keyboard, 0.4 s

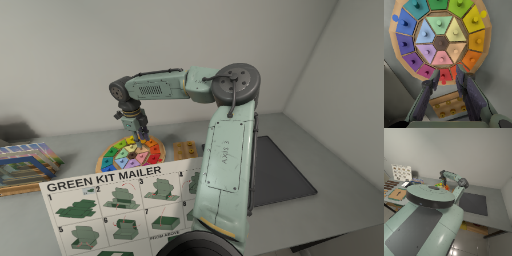R -227 435 434, 0 100 1, 23 -1 97, 35. Base. Camera 1354, 0 64 77, 100 0 0

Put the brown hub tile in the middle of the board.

> d86 r23 w9 e2 z50
